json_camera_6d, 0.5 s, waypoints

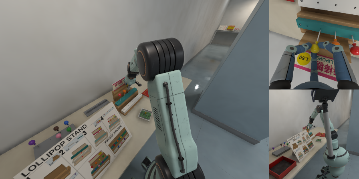R -54 -38 813, -18 40 90, -88 33 -33, 20, tips 0 -16 146, 17 10 146, -16 9 146. Base. Camera 670, 0 -77 -63
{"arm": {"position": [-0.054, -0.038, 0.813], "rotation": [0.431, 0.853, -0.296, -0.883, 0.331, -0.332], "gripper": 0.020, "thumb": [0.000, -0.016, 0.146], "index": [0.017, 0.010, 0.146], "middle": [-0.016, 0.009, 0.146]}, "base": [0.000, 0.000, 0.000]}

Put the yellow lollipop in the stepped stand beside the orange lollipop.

{"arm": {"position": [-0.052, -0.030, 0.820], "rotation": [0.423, 0.853, -0.306, -0.884, 0.313, -0.347], "gripper": 0.005, "thumb": [0.000, -0.007, 0.141], "index": [0.003, 0.003, 0.139], "middle": [-0.003, 0.001, 0.139]}, "base": [0.000, 0.000, 0.000]}
